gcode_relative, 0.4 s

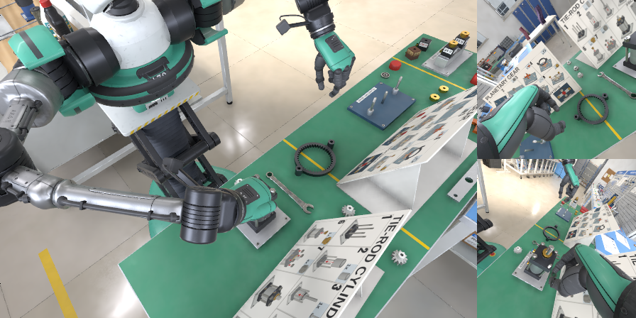R 525 -63 191, -15 0 -99, -2 100 0, 2, tips 15 34 124, 16 57 125, 7 45 63, -10 42 56, -22 42 51. L 421 319 212, 1 0 -100, -100 9 -1, 11, tips 15 -28 124, 15 -65 125, 6 -43 74, -10 -40 66, -22 -39 59. Base. Camera 756 -223 733, -50 34 -80, 65 76 -8

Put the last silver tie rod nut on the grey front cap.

T1 G91 G1 X-4.2 Y36.6 Z-5.8 A-0.1 B0.0 C5.2 S0.0
